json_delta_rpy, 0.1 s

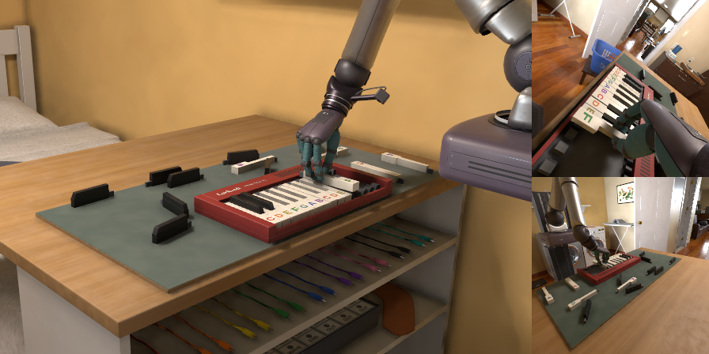R 457 71 60, -4 2 -100, 1 100 2, 8, tips 15 36 124, 24 58 126, 6 59 125, -10 42 56, -22 42 51. Base. Camera -355 1107 496, 65 -69 -32, -72 -69 3

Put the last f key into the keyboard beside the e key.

{"arm": {"position": {"x": -0.4, "y": 0.8, "z": -0.4}, "grip": 0.00, "index": {"index_x": -0.7, "index_y": -1.4, "index_z": -0.9}, "ring": {"ring_x": 0.5, "ring_y": 1.5, "ring_z": -0.6}}}
